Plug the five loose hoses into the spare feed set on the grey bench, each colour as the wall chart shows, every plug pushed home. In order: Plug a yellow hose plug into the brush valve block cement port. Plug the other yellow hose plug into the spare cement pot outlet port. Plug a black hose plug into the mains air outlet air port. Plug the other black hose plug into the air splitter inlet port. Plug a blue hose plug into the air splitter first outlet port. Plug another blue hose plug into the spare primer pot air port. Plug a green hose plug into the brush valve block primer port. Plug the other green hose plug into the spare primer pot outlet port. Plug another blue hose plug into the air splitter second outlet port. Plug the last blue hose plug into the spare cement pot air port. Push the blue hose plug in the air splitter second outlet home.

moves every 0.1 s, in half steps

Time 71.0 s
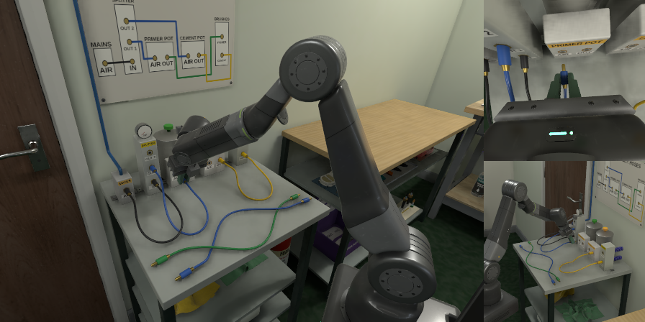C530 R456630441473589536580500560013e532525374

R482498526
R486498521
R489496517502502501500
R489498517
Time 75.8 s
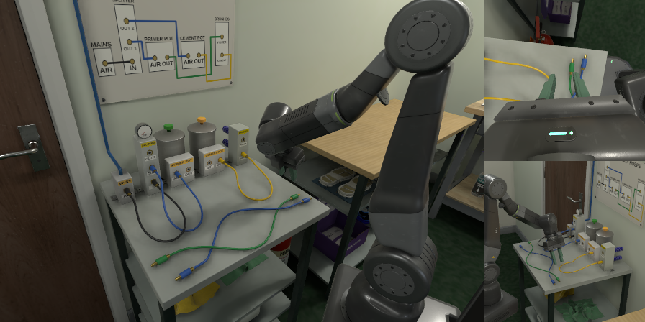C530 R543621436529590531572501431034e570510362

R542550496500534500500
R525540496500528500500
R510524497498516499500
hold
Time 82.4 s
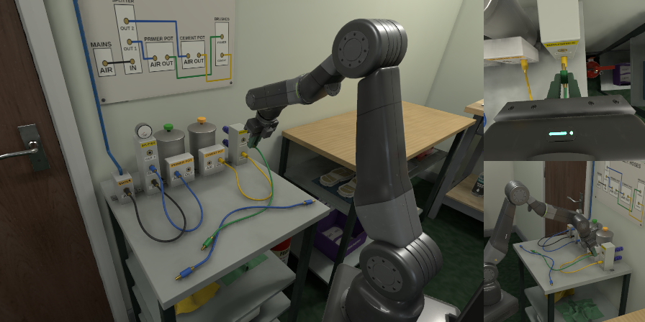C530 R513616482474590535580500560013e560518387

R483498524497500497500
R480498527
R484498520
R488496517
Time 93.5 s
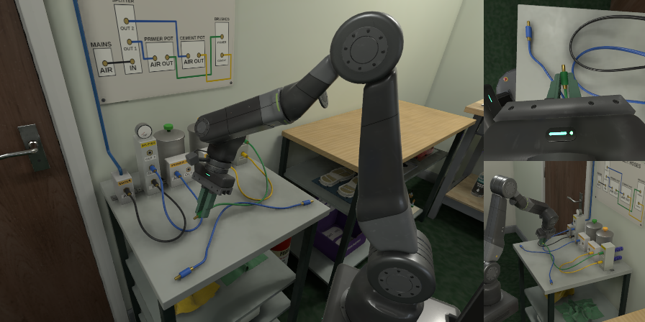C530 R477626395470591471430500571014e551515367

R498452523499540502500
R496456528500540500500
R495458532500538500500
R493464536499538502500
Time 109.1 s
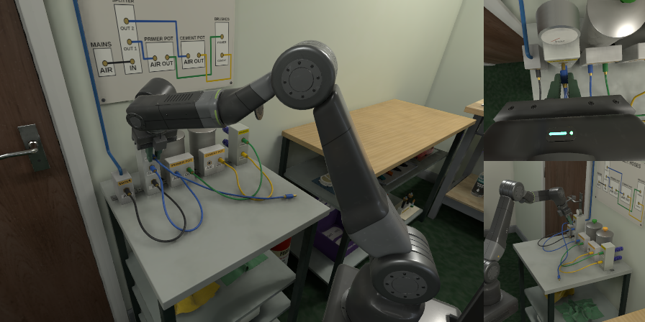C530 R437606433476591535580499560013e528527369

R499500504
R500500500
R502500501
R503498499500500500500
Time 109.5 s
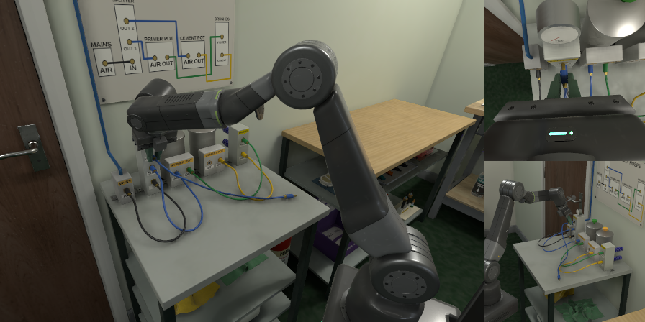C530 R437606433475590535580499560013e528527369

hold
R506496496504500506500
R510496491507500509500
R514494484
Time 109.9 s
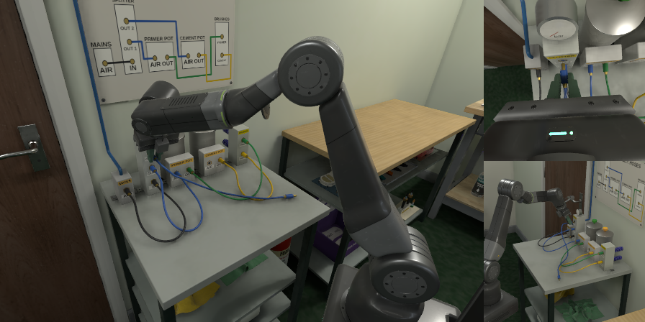C530 R438606431472588538580500560013e531525368

R515494482
R514494484
R510496489
R506496494
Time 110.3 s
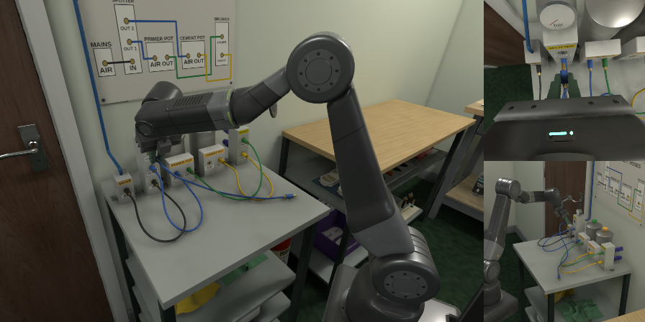C530 R440605428472588538580500560013e533523366

hold
hold
hold
R495500509
R489500519
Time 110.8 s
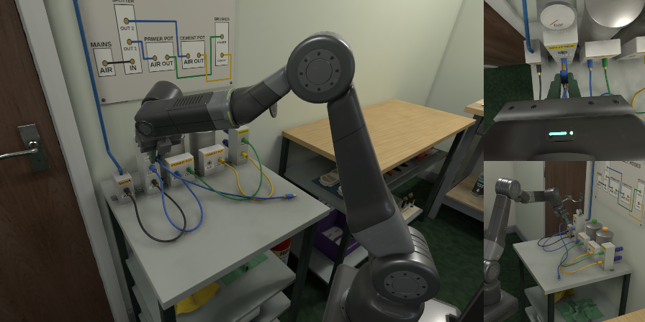C530 R440605428472588538580500560013e533523366

R486500522502500501500
R487498519
R490498516
R490496516501500503500
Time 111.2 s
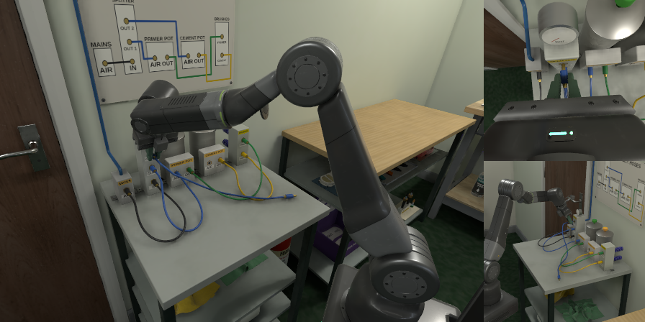C530 R436605433472588539580500560013e530526368

R494498511
hold
hold
R495498509
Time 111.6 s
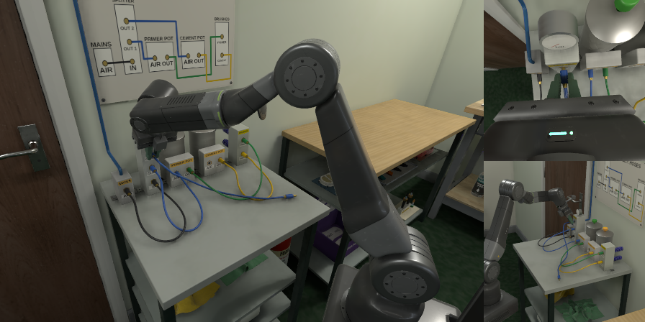C530 R436605434471588539580500560013e529526369

R488498517
R486498521503500503500
R486498522
R486498521
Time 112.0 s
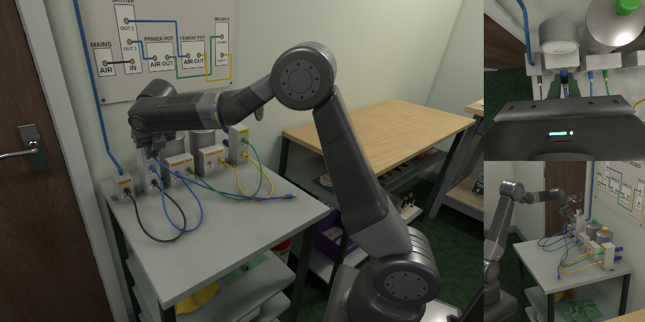C530 R435605435472588538580500559013e528527370

R484498522505498504500
hold
R484498520
R491498512503500503500
R499498504501500503500
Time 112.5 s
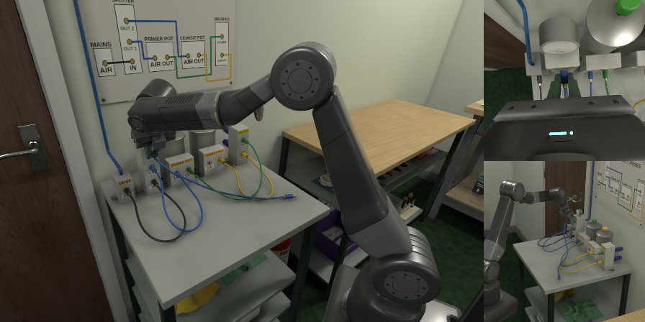C530 R435605435472588539580500560013e527528370

R503498497499500502500
R507498492
hold
R508496495
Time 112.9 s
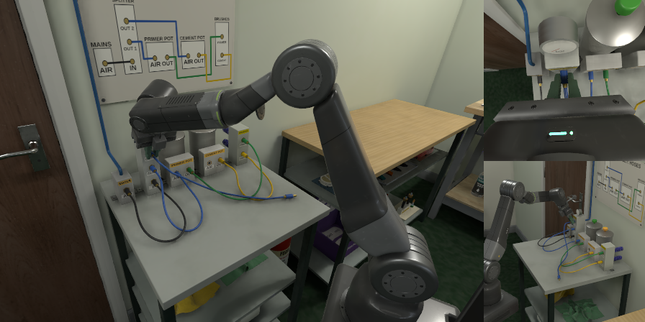C530 R435605435471587539580500560013e529526369

hold
hold
R507498492499500497510
hold
R506498494
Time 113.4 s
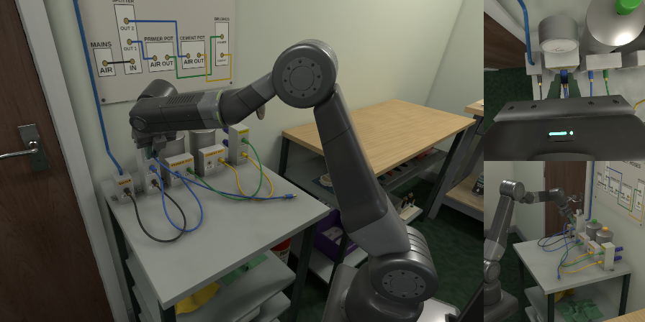C530 R435605435471588539580500560013e529526369

hold
hold
hold
hold
hold
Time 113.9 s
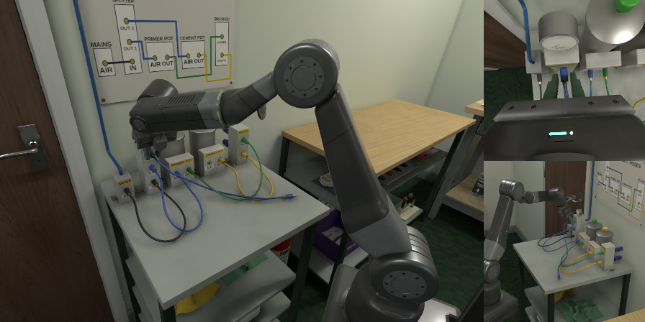C530 R436605434471588538580500560023e529526369

R506488494
R514466486
R532450477500510500500
R550450473500524500500
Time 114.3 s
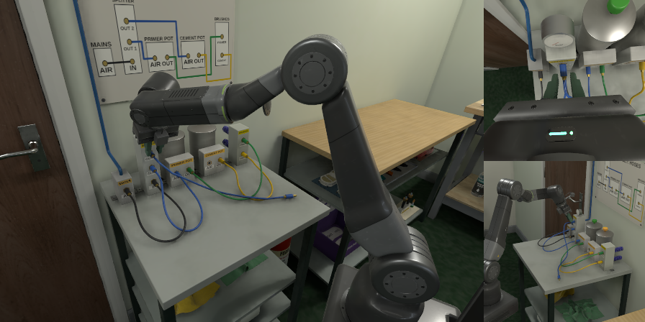C530 R439599432473588539582500558023e533523367

R568464478498532499500
R579480488498536499500
R584494496498538499511
R585502499498540499500
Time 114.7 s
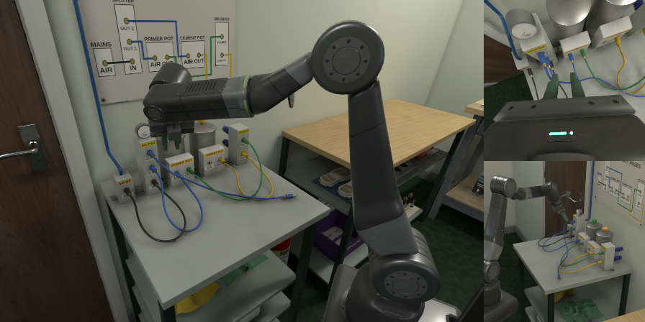C530 R454594429483588544594500535023e543518363

R586506503500540500500
R587508506500538500500
R586508508498538499500
R586508508498538499500
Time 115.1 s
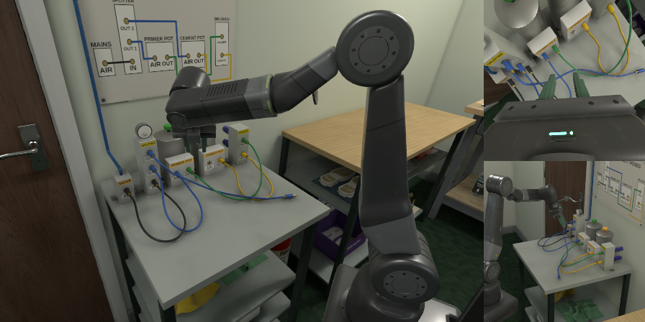C530 R472596430496589546600501507034e551514361

R584510509498538499500
R584510509498538499500
R585510507498538499500
R586510508498538499500
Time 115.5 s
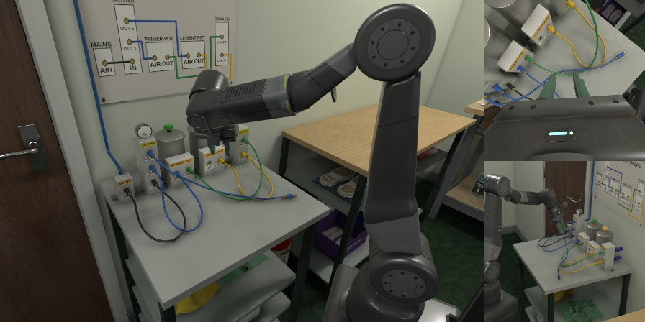C530 R490598432509589544598501479034e557512361

R586510510498540499500
R584508509500540500500
R585510507500538500500
R585510507498538499500
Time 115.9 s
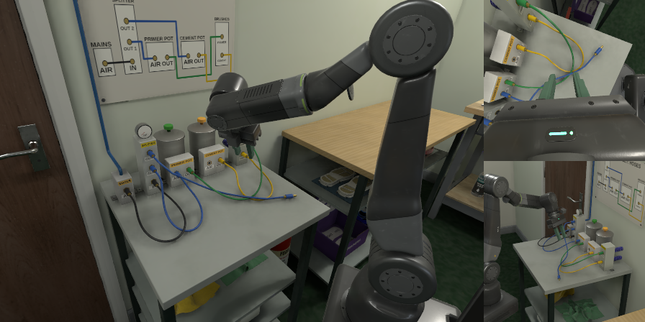C530 R508601434521590539588501452034e563511361

R584510509498538499500
R582512508500538500500
R581520506500538500500
R576532506498538499500
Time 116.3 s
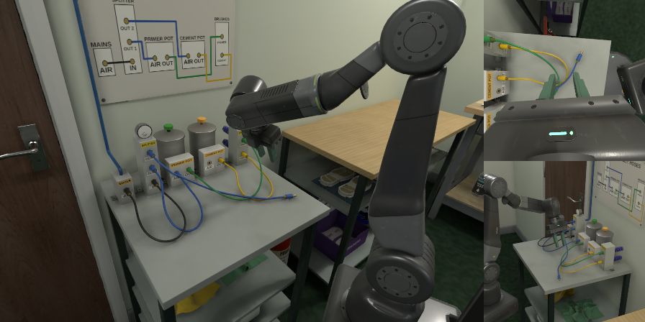C530 R526604435530590531570501429034e567510361

R568546505498538499500
R558558504500538500500
R545566504500538500500
R532572501500538500500
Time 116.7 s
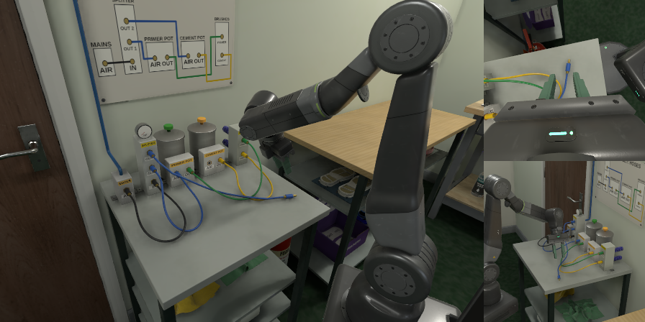C530 R539616437538590520547500412034e565511366

R522568499500536500500
R513556498499530502500
R507536498499522502500
hold
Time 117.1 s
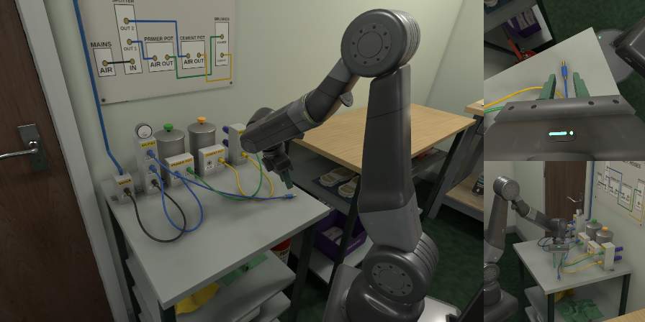C530 R542628437541591511526500404034e558514374

R503500499
hold
hold
R506516500500498500500
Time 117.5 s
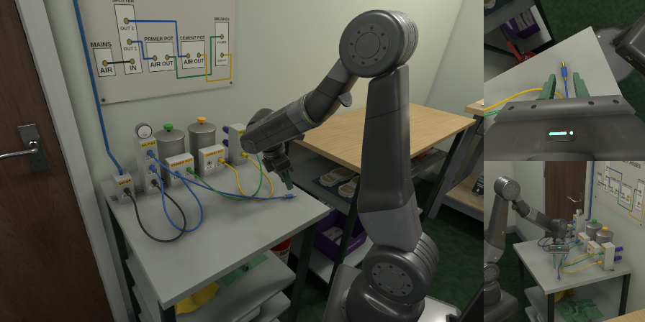C530 R542628437541591510526500403034e558514374

R512536502
R512546502499496502500
R509544503501494503500
R508540501501496503500
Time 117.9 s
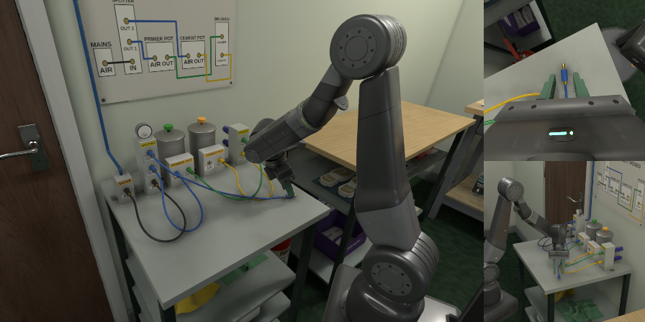C530 R544637437540591512528500404034e555516378

R504536499499496502500
R501522498
hold
R501502498500500500466
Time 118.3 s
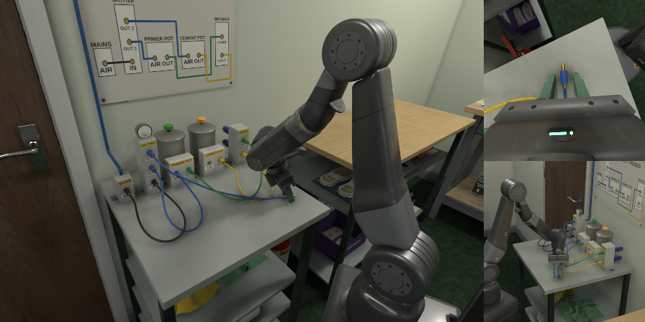C530 R545642438539591512530500405034e553518380

hold
hold
R501502498
hold
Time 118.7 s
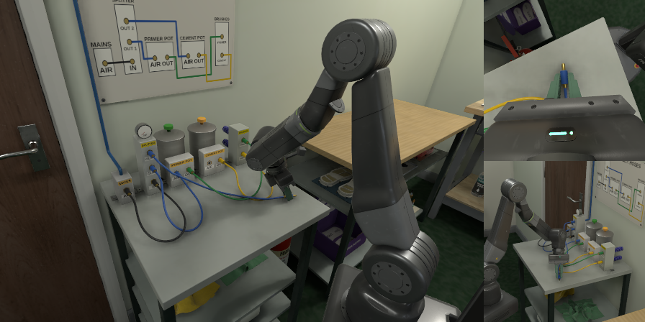C530 R544642438539591512530500405014e553518381

hold
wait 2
R496480499499496502500
R492456499500488500500
R489440502500476500500
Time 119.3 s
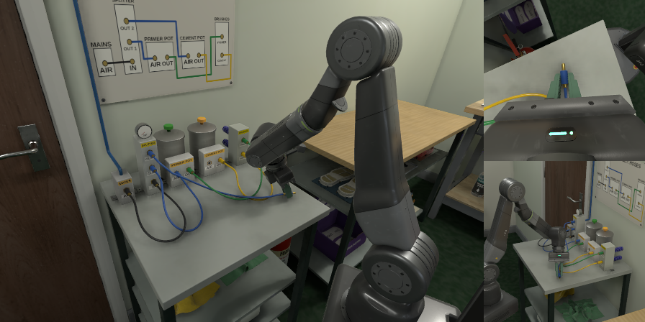C530 R543637438538591514534500406014e555516378

R488436504500466500500
R483436505500462500500
R479438505501460498500
R472442507503460499500
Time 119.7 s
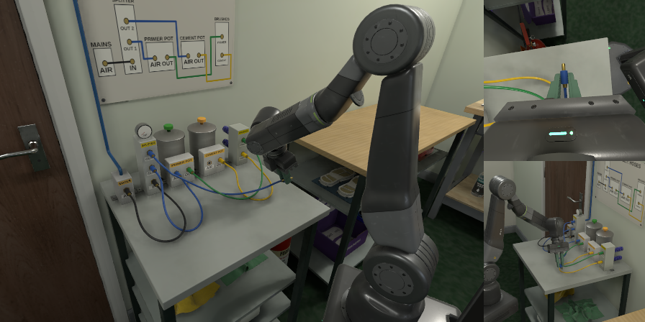C530 R540624439534591523558500418014e563512369

R467444509502462501500
R461450509500462500500
R455458512500460500500
R448466513501460498500
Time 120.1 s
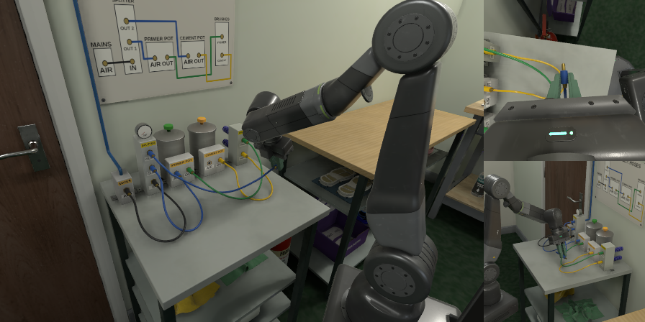C530 R532614441525591533579500439014e567510364

R442472513502460501500
R440482514502462501500
R438488514502462501500
R438494514500460500500
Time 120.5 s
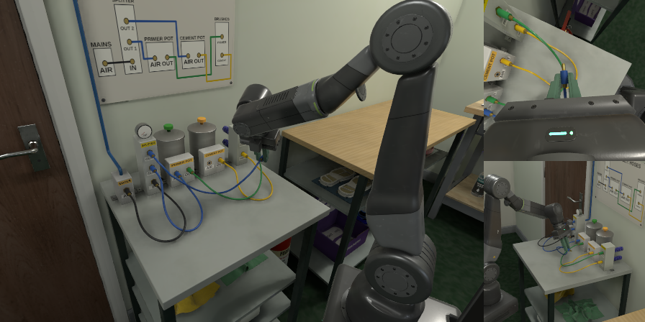C530 R519609445516591539593500464014e565511364

R438498514500460500500
R437502516502460501500
R439506516502460501500
R441512517500460500500
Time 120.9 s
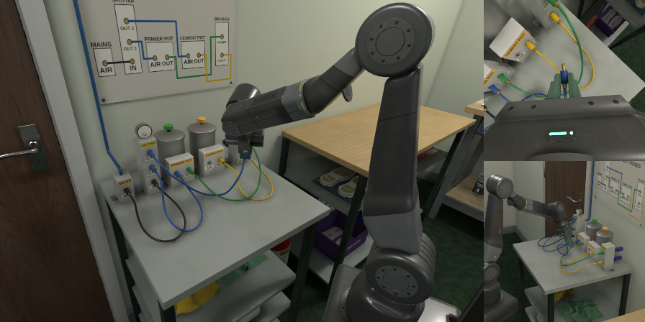C530 R505610448503590543600500493014e560512367

R441516517499462502500
R445522518501462503500
R448528520502460501500
R454536522502460501500
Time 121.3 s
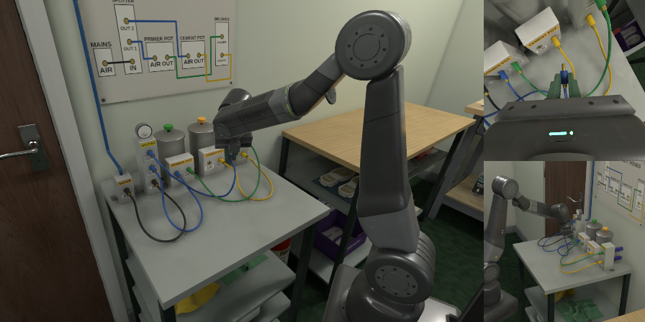C530 R493615452491590542598500522014e554515371

R458542521501462503500
R465546519501462503500
R472548520500462500500
R479544518500466500500
